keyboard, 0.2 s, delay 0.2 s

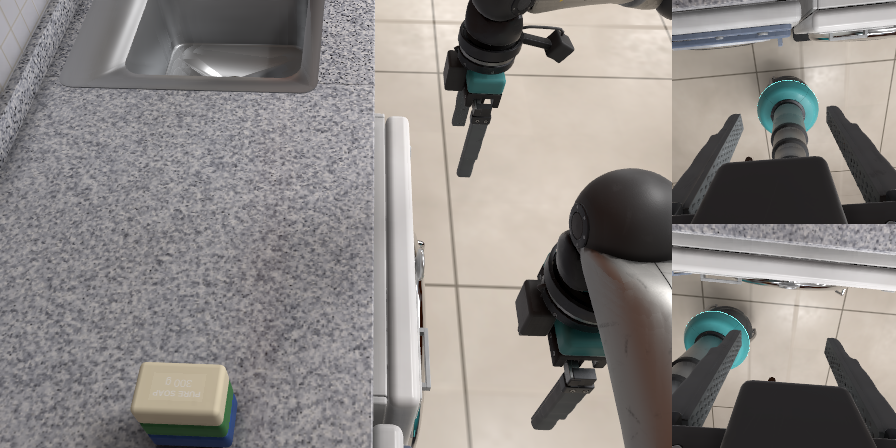R 165 602 576, -3 100 0, 4 0 100, 80. L 185 550 238, 0 100 0, 4 0 100, 80. Camera 1697, 0 80 59, 100 0 0

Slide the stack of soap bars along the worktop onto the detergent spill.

R> a26 f11 s32 j6 L> a1 r2 s21
